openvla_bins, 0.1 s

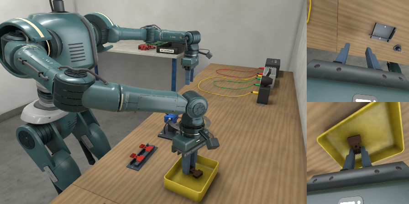R 106 198 701, 0 92 39, -73 27 -63, 17. L 180 -106 1165, 0 92 39, -46 35 -82, 44. Base. Camera 476, 0 -92 -39

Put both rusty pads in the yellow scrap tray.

128 128 128 128 128 128 65 128 128 128 128 128 128 103 128 128 128
